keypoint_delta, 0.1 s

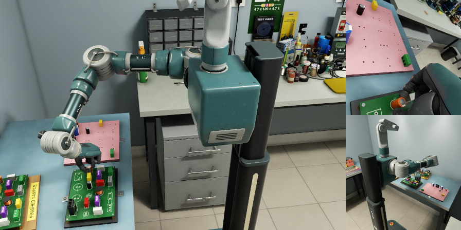R -302 847 905, 2 100 1, 57 -2 82, 8, tips 15 32 124, 15 65 125, 7 44 63, -10 42 56, -22 42 51. Base. Camera 885, 0 56 83, 100 0 0

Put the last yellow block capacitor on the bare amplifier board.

R500500500497499496503499504t500496500i500500500m499498507r500499504l500497504 B500500500
